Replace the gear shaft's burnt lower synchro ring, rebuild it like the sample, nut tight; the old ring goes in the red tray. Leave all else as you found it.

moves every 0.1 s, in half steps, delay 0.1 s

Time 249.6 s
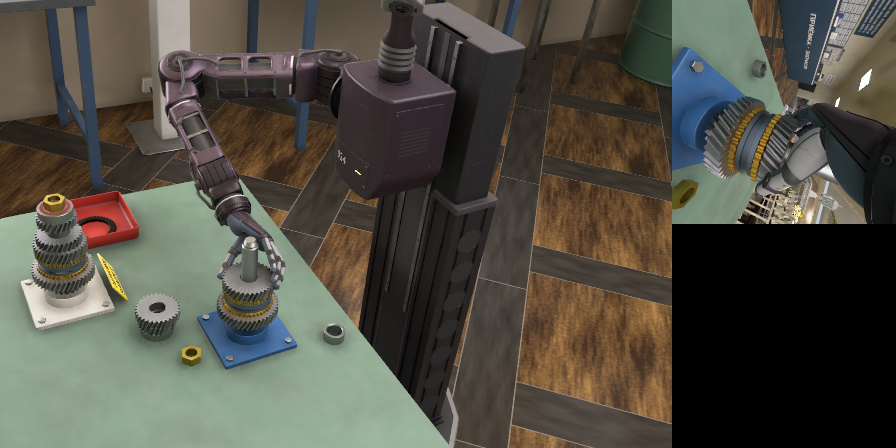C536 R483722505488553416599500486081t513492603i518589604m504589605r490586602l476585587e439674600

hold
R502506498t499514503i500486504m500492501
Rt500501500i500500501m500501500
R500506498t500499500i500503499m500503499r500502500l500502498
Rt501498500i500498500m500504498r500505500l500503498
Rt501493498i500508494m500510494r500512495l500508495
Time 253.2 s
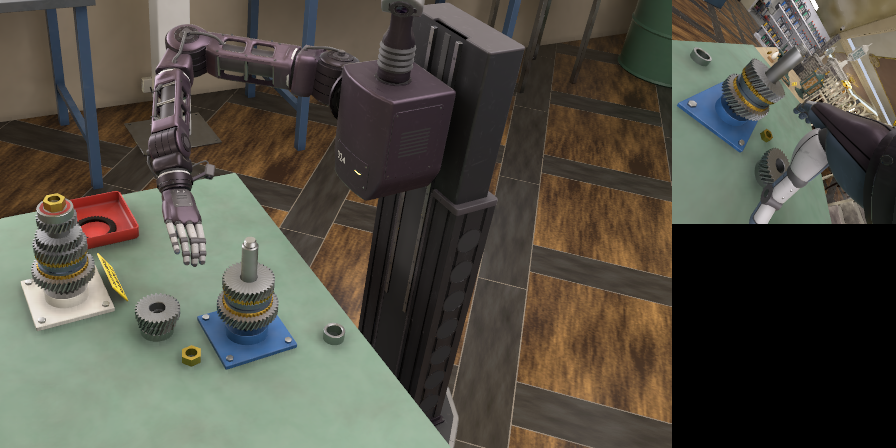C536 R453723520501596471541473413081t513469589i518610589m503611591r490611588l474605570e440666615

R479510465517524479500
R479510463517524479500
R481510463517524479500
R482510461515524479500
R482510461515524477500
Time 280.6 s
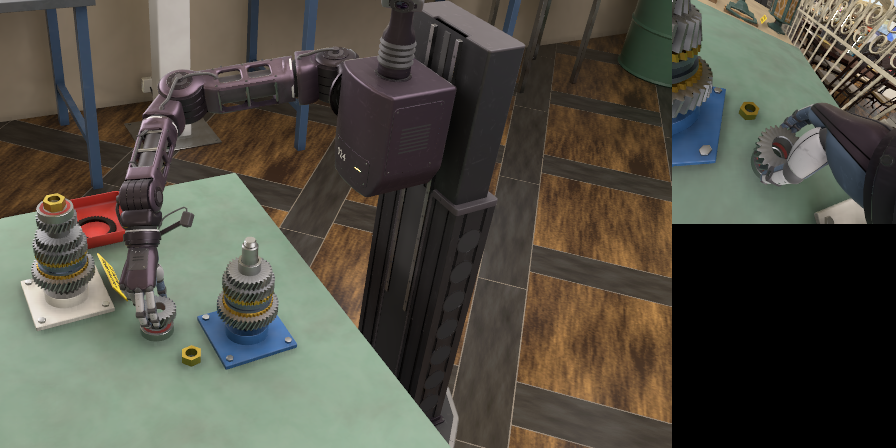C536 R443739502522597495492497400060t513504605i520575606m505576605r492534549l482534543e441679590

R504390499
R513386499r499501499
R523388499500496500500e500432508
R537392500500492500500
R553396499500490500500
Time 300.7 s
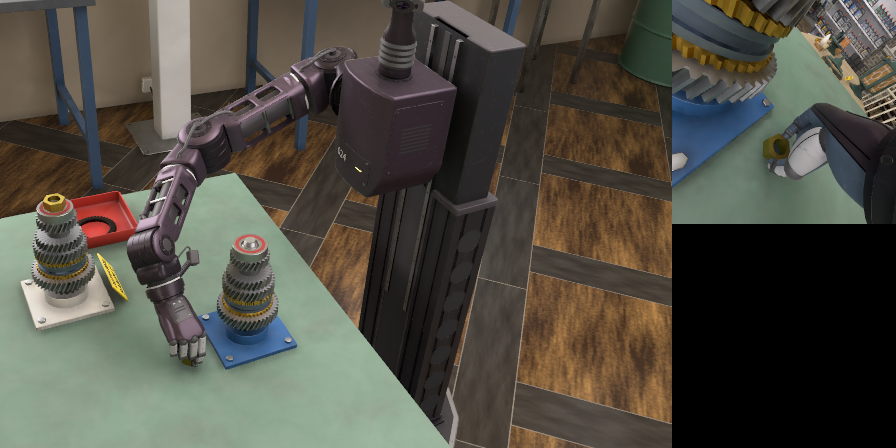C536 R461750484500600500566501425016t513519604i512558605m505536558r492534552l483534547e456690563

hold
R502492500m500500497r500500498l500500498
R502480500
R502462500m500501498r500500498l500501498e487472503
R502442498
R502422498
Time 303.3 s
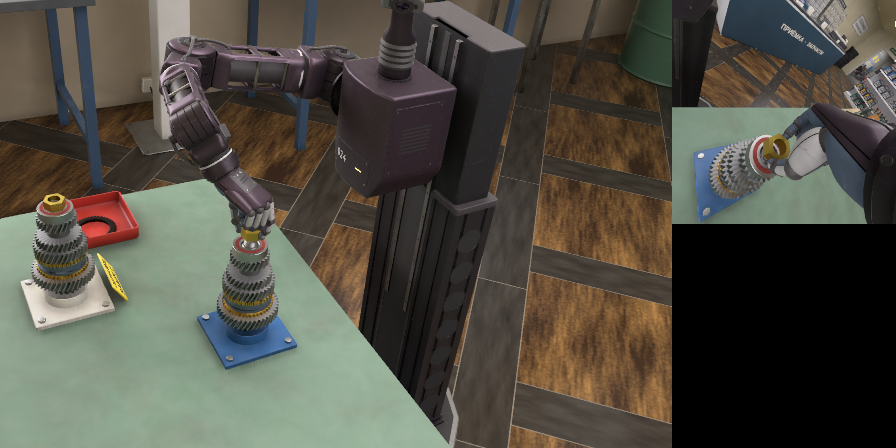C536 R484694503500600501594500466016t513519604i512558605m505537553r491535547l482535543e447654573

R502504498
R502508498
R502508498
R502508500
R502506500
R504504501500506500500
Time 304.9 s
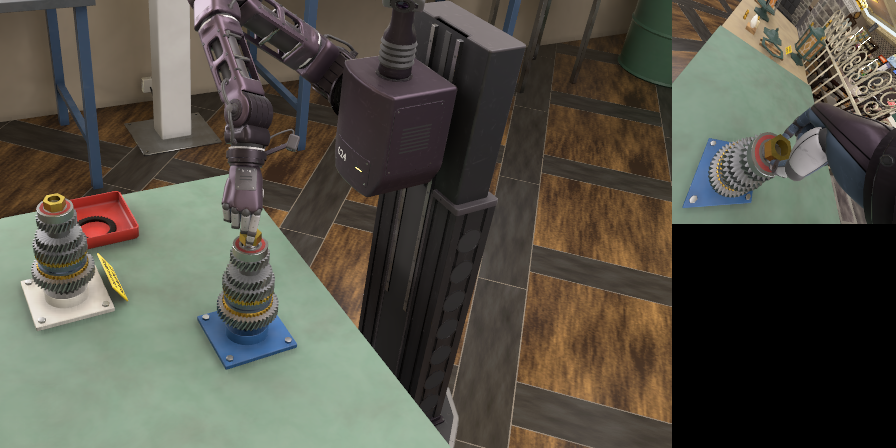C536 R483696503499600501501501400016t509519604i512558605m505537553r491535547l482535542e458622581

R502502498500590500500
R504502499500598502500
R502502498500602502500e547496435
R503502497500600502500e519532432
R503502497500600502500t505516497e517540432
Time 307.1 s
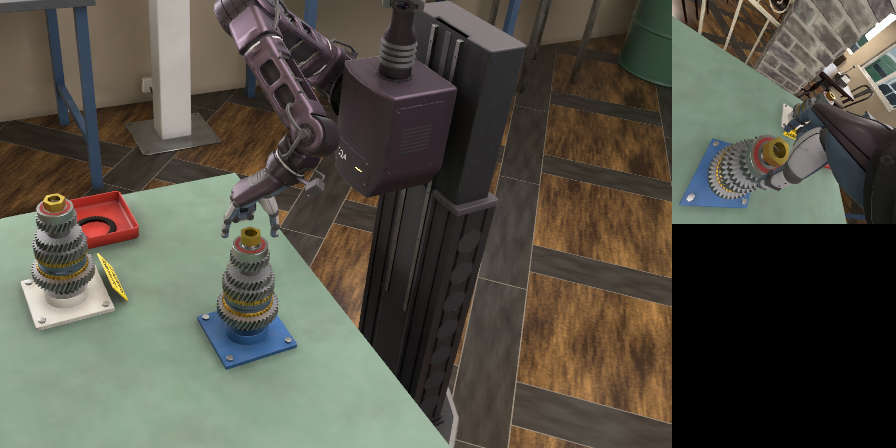C536 R483695503500600500402500482053t512495604i512584605m505537558r491534551l482533546e474621559

R502496500m500499504r500500503l500500501e506494501
R502484500t500499500l501500501e509486506
R502476500500492500500r500500502l501500501e503484513
R502480500500458500500l500500501e467502532
R502490500500424500500l500500501e442512551
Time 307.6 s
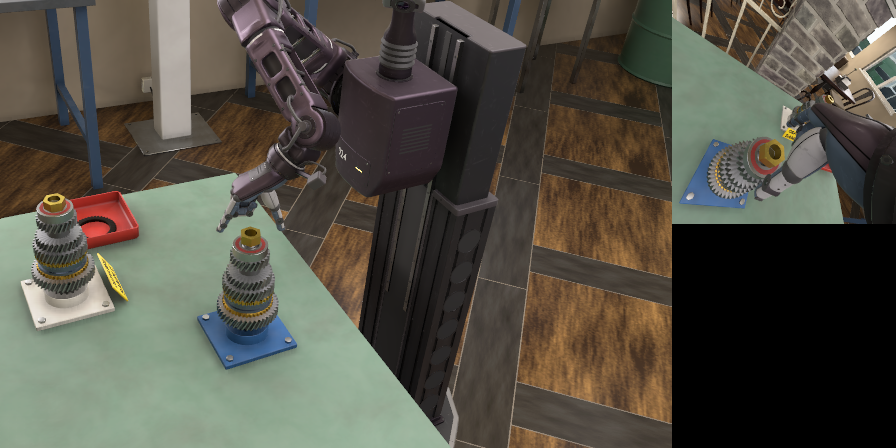C536 R483691503500600500403500476061t513489603i513589604m505536562r491534555l482533548e475619560

R502490500500408498500l500500501e435518564
R502488500500408498500l500500501e438522566
R502492500500406500500e438530566
R502498500500406500500e444536559
R502500500500406500500l501500501
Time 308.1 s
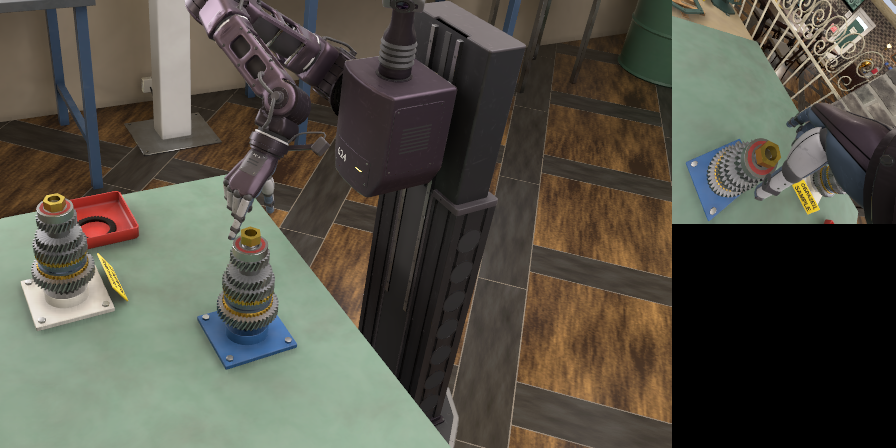C536 R484689503500600501445501416061t513490603i513589604m505536562r491534555l482533549e459624576

R500500500500408500500
R500500498500408500500
R500500498500408500500
R500500498500406500500
R502500498500414500500
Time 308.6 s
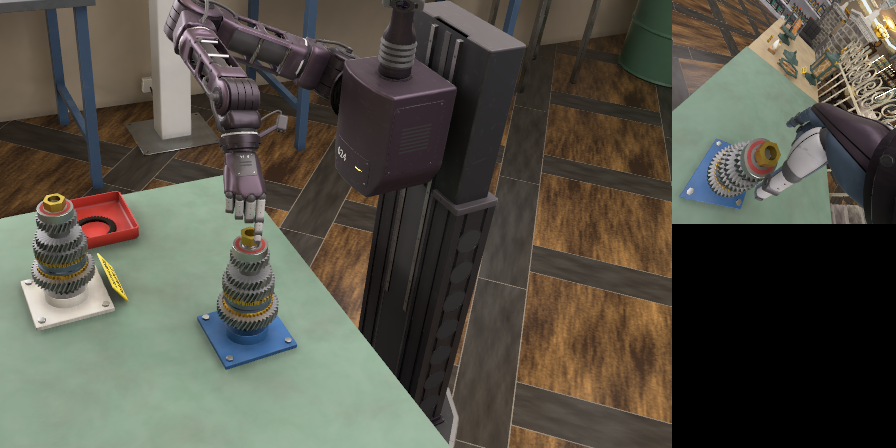C536 R483689503500600501537501407061t513490603i513589604m505536562r491534555l482533550e447639585

R504500499500448500500
R504500501500480500500
hold
hold
hold
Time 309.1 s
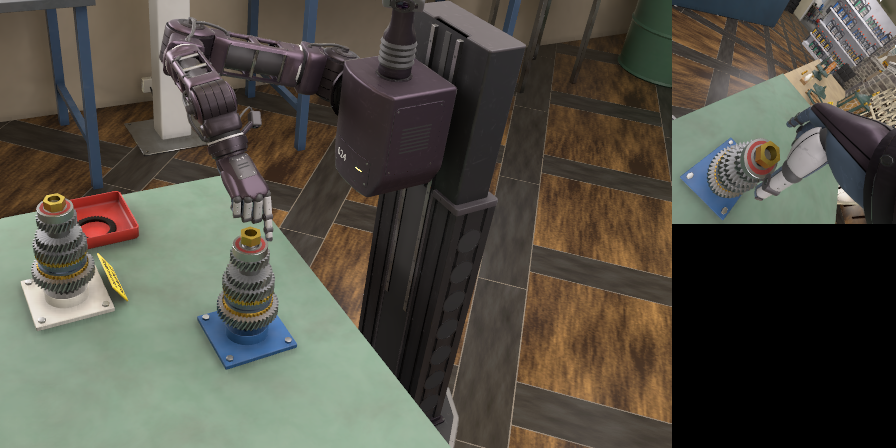C536 R484689503500600500565500424061t513490603i513589604m505536562r491534555l482533550e445649582

Rt516507502i501506498m500500507r500500501
Rt541534497i504517491m498511529r500499515l500498505
Rt549559482i507523486m498549542r497523541l496507526
Rt528574466i508525480m498585518r494567538l489537537
Rt493567463i506517485m500575495r494582510l482565517
Rm501540483r497559488l486558497
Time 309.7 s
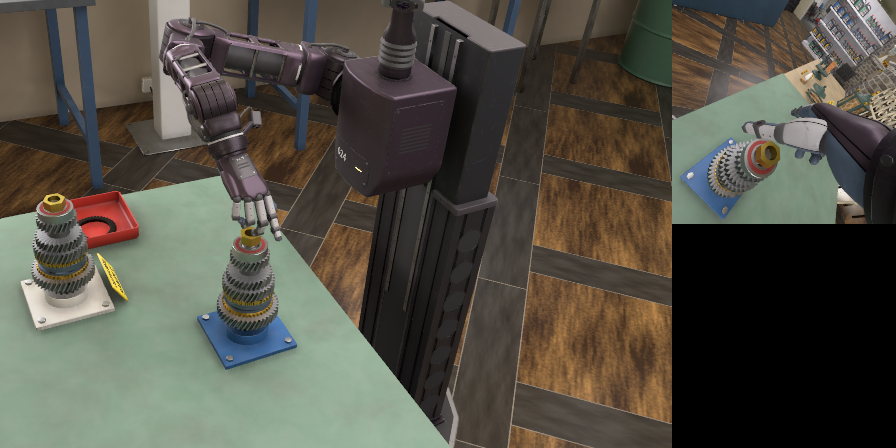C536 R483689503500600500565500424042t562532594i518607594m503565604r490543588l483535569e445649582

Rt485518489i501503496m501511492l493528489
Rt494501500i497491508m500494504r500504497l500507494
Rt497489508i492467520m500459515r501480511l502493504
Rt492476511i492441520m500424498r504437507l508463510
Rt482467506i497442509m502428471r506423476l514440490
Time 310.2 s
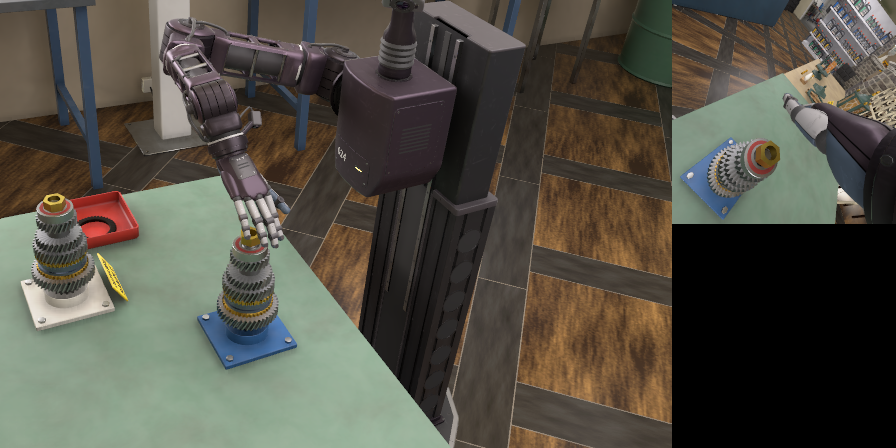C536 R483689503500600500565500424012t547582567i518603597m503609600r486611591l466595578e445649582

Rt475464496i500459499m503459462r505447459l512449471
Rt480474493m502488476r503481467l513477467
Rt489486496i500492498l504496481
Rt496496498i500498499m500499494r500499495
R502500500498500500500t499498499i500497499r500500495l500500497
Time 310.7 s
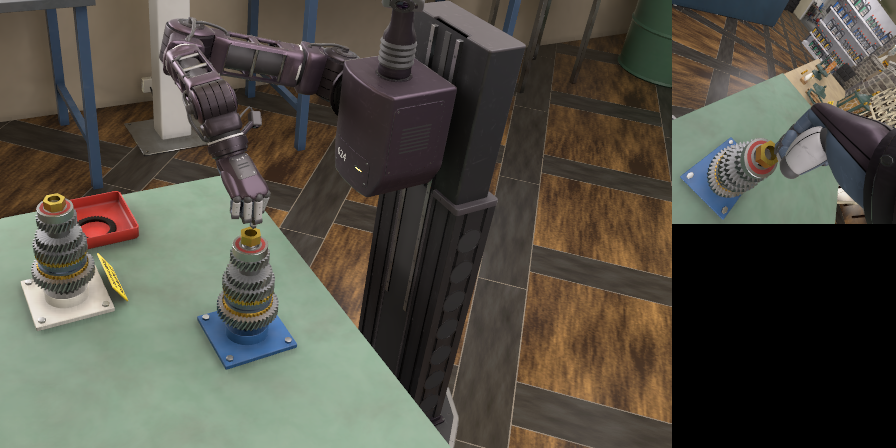C536 R483689503500600500565500424000t521539568i514543605m505537567r492534560l481533553e445649582

R497500505495500495500t499499499
R489502514488500491500t498499500i500501500
R481504522481500486500i500501500
R478508526478500481500t499500500e480546563
R481512522479500483500
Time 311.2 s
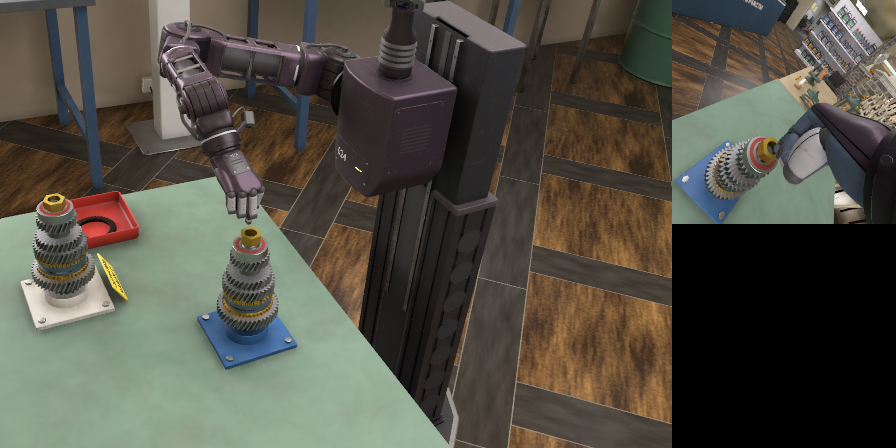C536 R481690506507599492564489424000t518537568i515539604m505536563r492534555l481533550e442654589

R488520516486500489500i500501501
R497528505493500492500
R503530497
R508518492500500500500
R514506491
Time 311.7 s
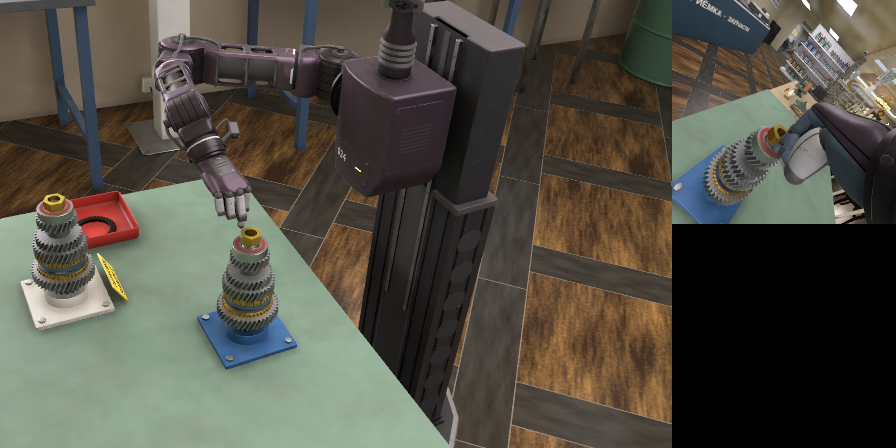C536 R478695509517597481562474426000t518537568i515539604m505536563r492534555l481533550e439664597

R525500497
R534500503
R538500496i500501500
R536500483i499502501
R527500471i499504502
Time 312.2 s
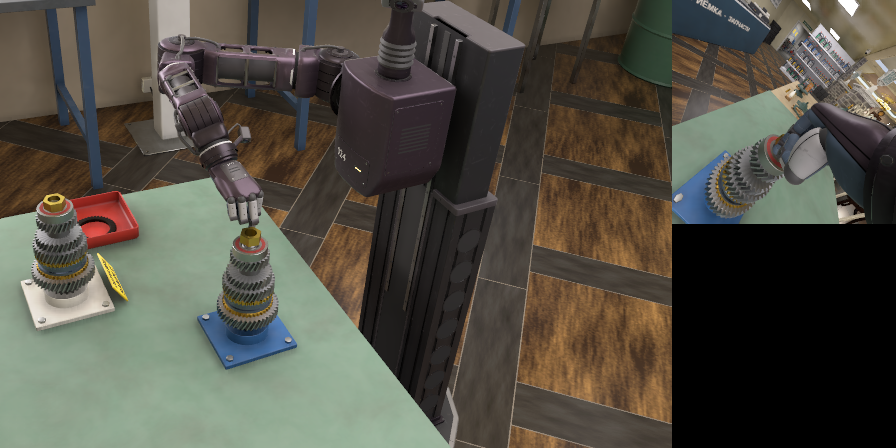C536 R484696509517597481562475426000t518537567i516535602m505536563r492534555l481533550e440663595

R514500464i498507503
R496500462
R483500466i499507502e506498475
R471500473i499505501
R464500486i499504501
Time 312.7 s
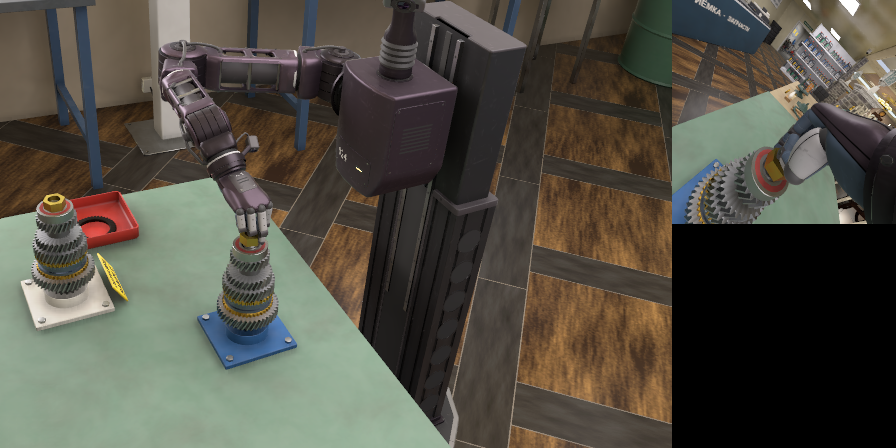C536 R487697501517597481563475426000t518537567i514541605m505536563r492534555l481533550e441663587

R465500503
R466500515
R476500525i500499500
R489500532
R504498536i501495499
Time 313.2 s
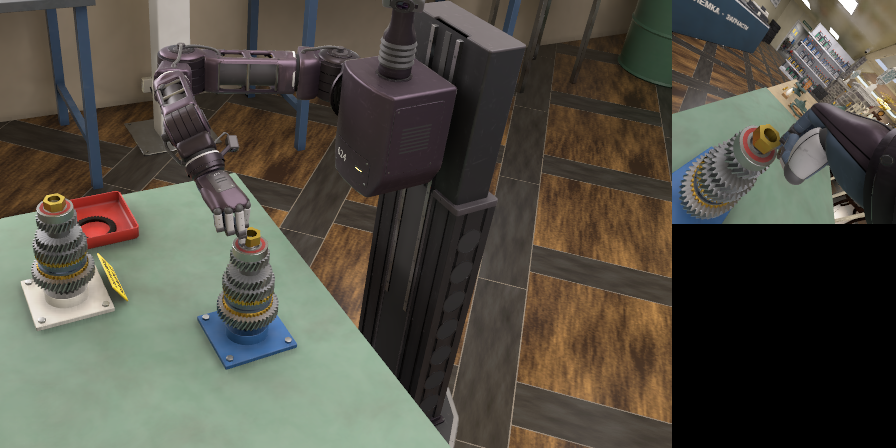C536 R478697501517597481562474426000t518537567i513547606m505536563r492534555l481533550e440665590

R521498535i501494498
R537498527i500497499
R542498513i499500500
R540500494i499502501
R535502481e503488478
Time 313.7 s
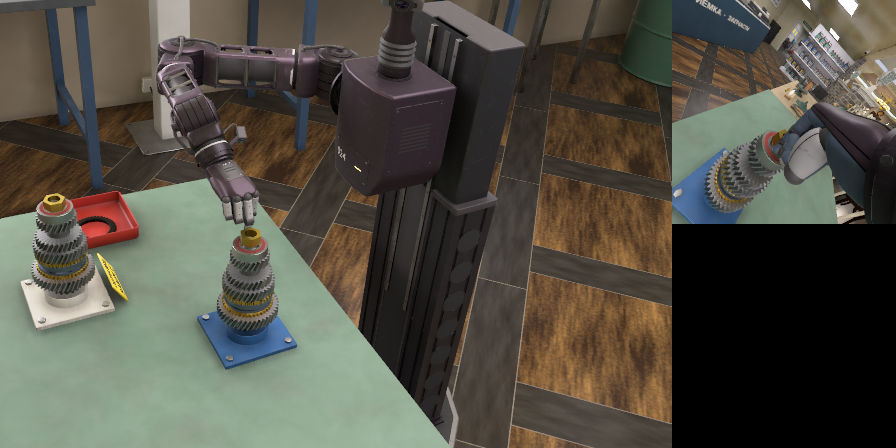C536 R482696509516597480562474426000t518537567i515537603m505536563r492534555l481533550e439664596

R524502473i499503501e504490472
R514500466e504496470
R498500463e507498469
R483500464i499505502e506504475
R471500473i499503501
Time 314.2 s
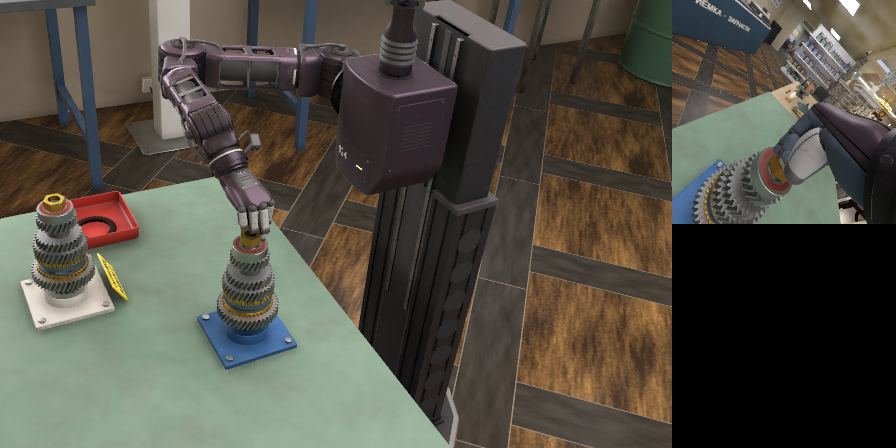C536 R488697502517597481562475426000t518537567i515539604m505536563r492534555l481533550e441662588

R466500486
R467500503
R472498516i500498499
R480500526
R491500533i500497499
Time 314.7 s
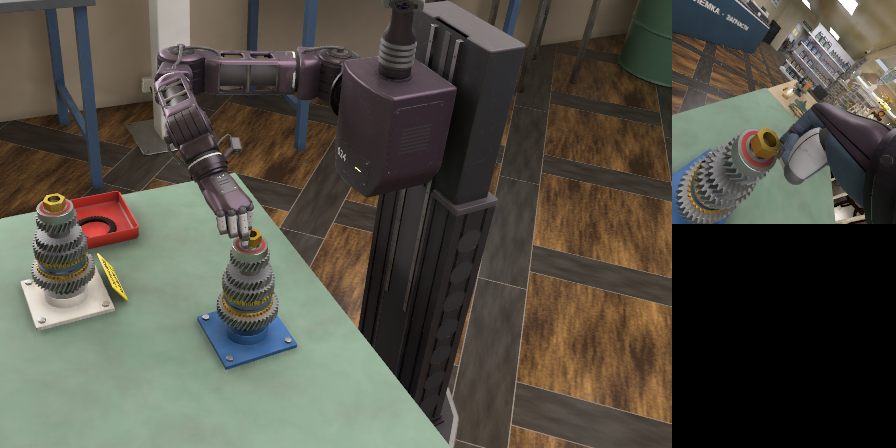C536 R480697499517597481562474426000t518537567i514545606m505536563r492534555l481533550e441665588

R506498536i501495499
R521498533i501495499
R536498524i501496499
R541500511e499488506
R540500496e503482488
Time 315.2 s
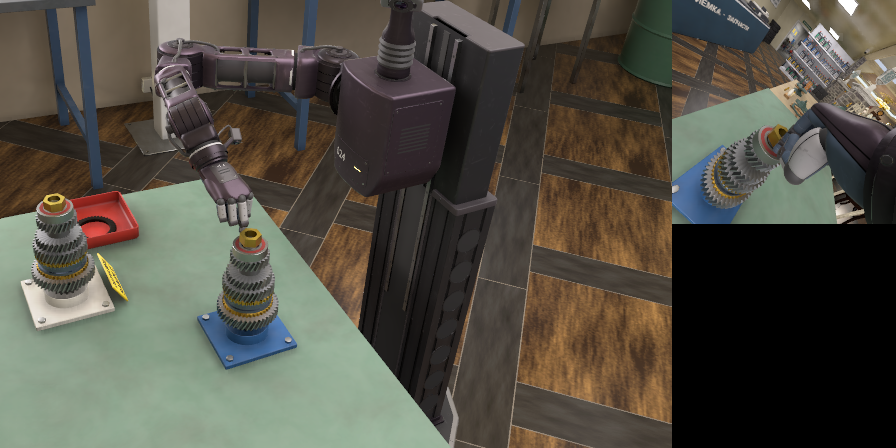C536 R480697508516597480562474426000t518537567i515537604m505536563r492534555l481533550e439665596

R534502485i499501500
R524500473i499502501
R514498464i499502501
R498498461i499503501
R483498464i499504501
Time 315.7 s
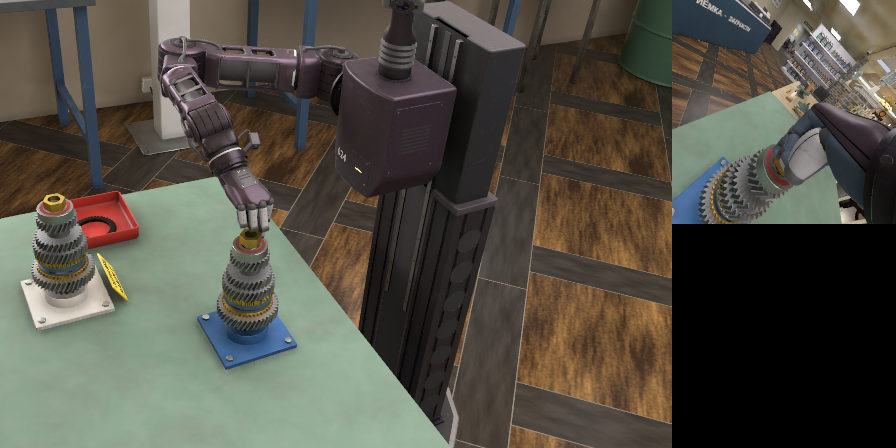C536 R488697505517597481562475426000t518537568i515536603m505536563r492534555l481533550e441663590

R471500475i499503501
R464500488i499504501
R463500502
R468500516i500499500
R476500525i500498499
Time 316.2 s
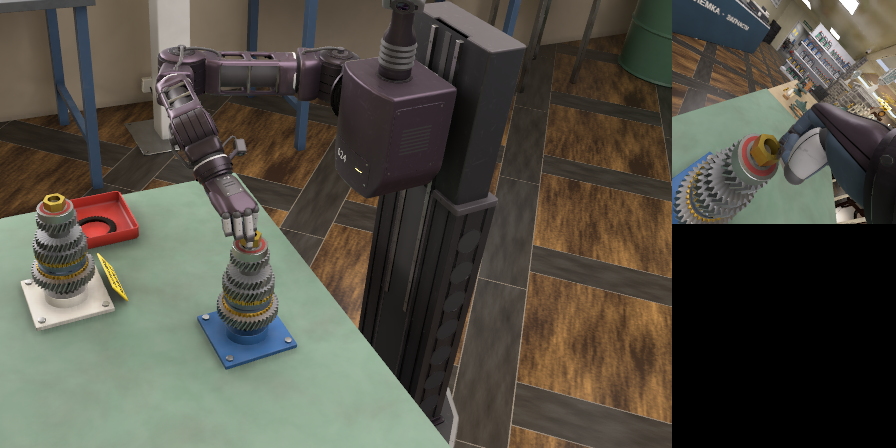C536 R481697499517597481562475426000t518537567i514544606m505536563r492534555l481533550e441665587

R488498534i500497499
R504498538i501495498
R521498535i501494499e496492528
R535500526e499486516
R541502511i499502501
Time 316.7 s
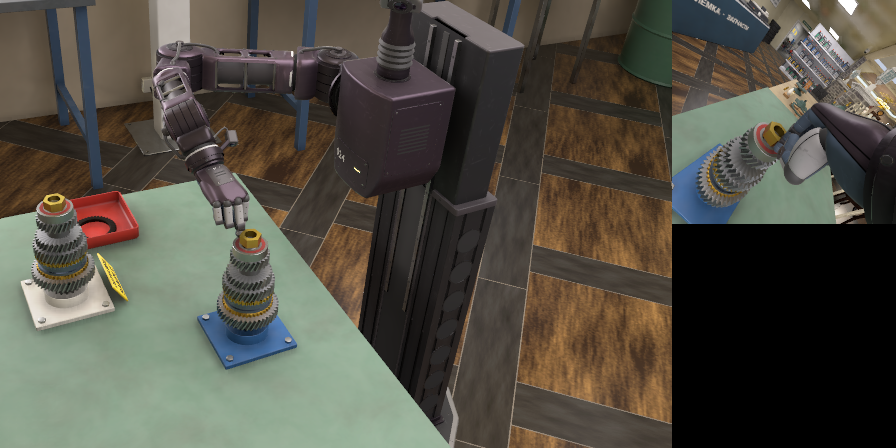C536 R478697506517597480562474426000t518537567i515540604m505536563r492534555l481533550e439666595

R538502496i499502501
R530498484
R524498473i499504501
R514500464i499504501
R498500461
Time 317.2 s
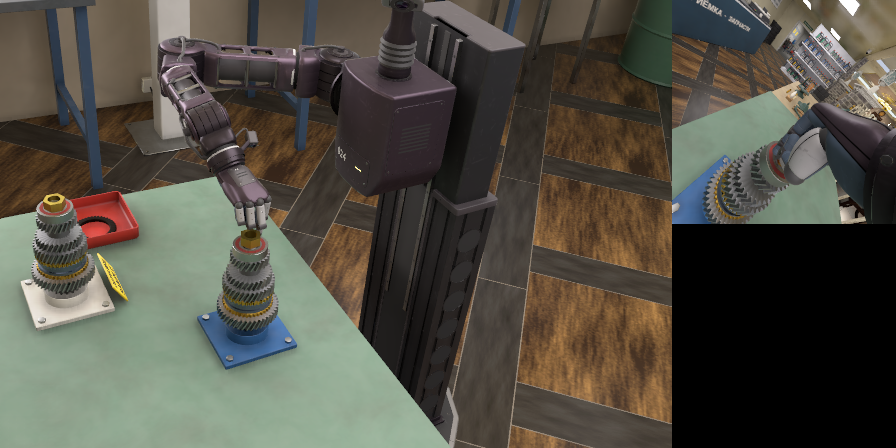C536 R487697506517597481562475426000t518537567i515536603m505536563r492534555l481533550e440663592

R483500464i499503501
R471500475i499504501
R464500488i499504501
R463500502
R466500515i500501500
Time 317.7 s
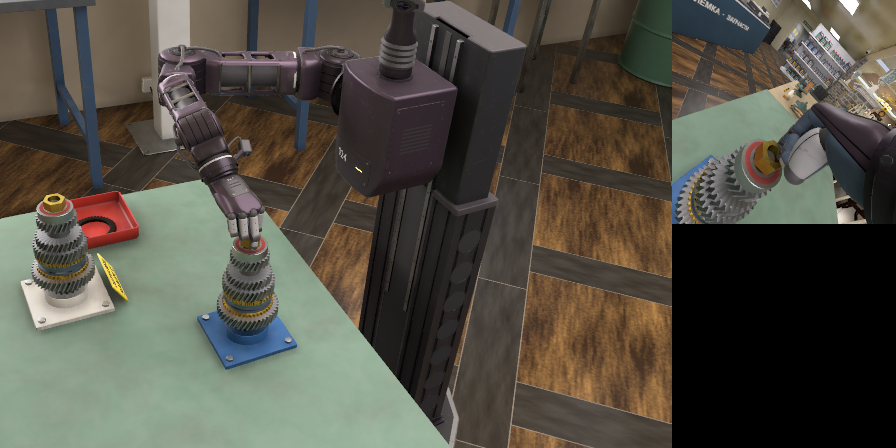C536 R484697499517597481562475426000t518537567i514542605m505536563r492534555l481533550e441665586

R476500527i500499500
R488500534e494498536
R504500538e495492534
R519500535i500497499
R535498526i500499500
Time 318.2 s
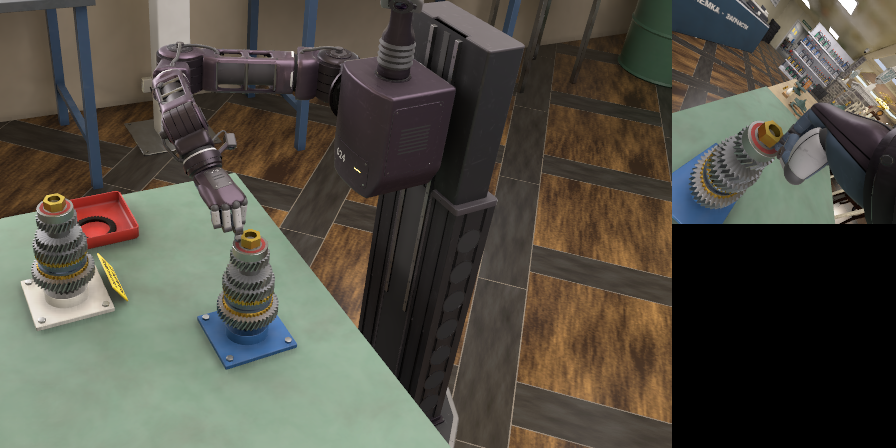C536 R477698505516597480562474426000t518537567i514541605m505536563r492534555l481533550e440666594

R540500513
R538500496
R532500484
R524500473i499503501
R517500467i499504502
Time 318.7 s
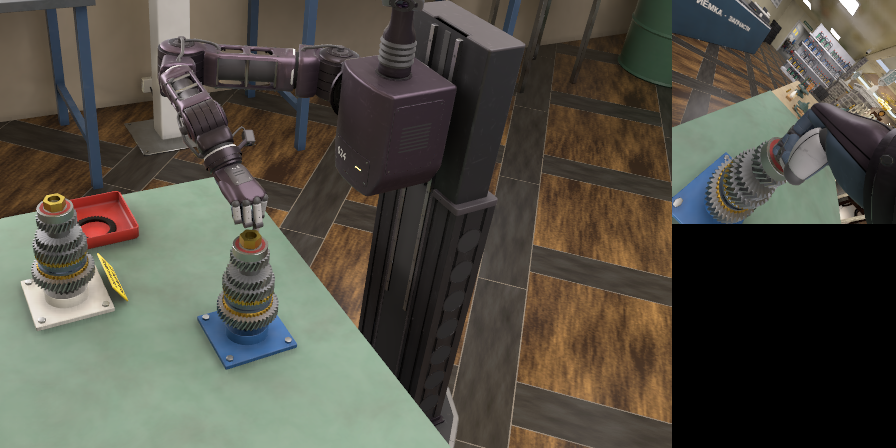C536 R485697508517597481562475426000t518537567i515536603m505536563r492534555l481533550e440664593

R507500477i499504501
R500500490i499505502
Ri499507502
hold
R497500495i499505501
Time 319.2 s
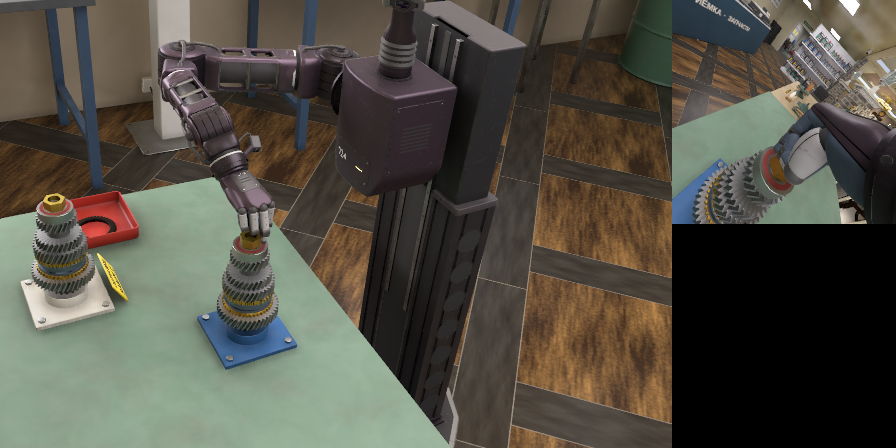C536 R488697503517597481562475426000t518537567i514541605m505536563r492534555l481533550e441664589

R491500484i499501501
R485500474
R476500476i500498500
R468500485i501495499
R469500501
